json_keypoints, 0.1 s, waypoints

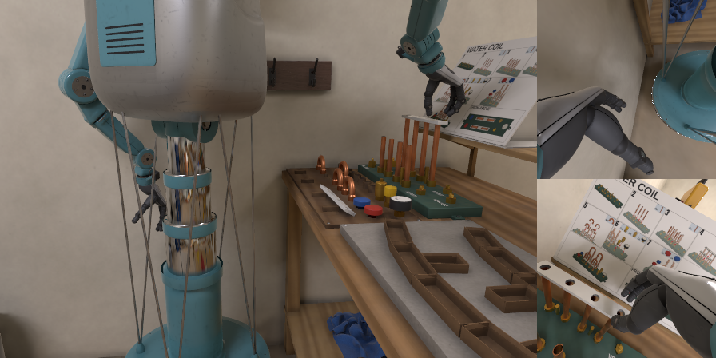R 425 -545 1003, 24 13 -96, 61 -79 5, 38, tips 15 20 124, 22 74 125, 4 74 125. L 71 255 622, -52 0 -85, -85 0 52, 96, tips 15 12 123, 21 -106 124, 4 -106 125. Base. Camera -720 -690 1078, 83 50 -25, 52 -85 0
{"right": {"points": [395.9, -560.5, 1118.8, 406.9, -521.6, 1002.1, 442.7, -567.5, 1004.7], "thumb": [15.3, 20.4, 123.9], "index": [21.5, 73.7, 125.0], "middle": [4.4, 73.6, 125.1]}, "left": {"points": [133.1, 254.7, 724.5, 21.1, 254.8, 652.3, 120.1, 254.8, 591.9], "thumb": [15.1, 12.0, 123.1], "index": [21.2, -105.7, 124.2], "middle": [4.1, -106.2, 125.3]}, "base": [0.0, 0.0, 0.000]}

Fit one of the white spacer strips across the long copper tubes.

{"right": {"points": [390.8, -562.4, 1117.8, 403.1, -523.2, 1001.5, 438.7, -568.9, 1004.3], "thumb": [15.4, 20.2, 123.8], "index": [20.6, 72.8, 125.0], "middle": [4.4, 73.9, 124.9]}, "left": {"points": [132.0, 254.8, 725.6, 20.2, 254.9, 653.2, 119.3, 255.0, 593.0]}, "base": [-0.2, 0.0, 0.000]}
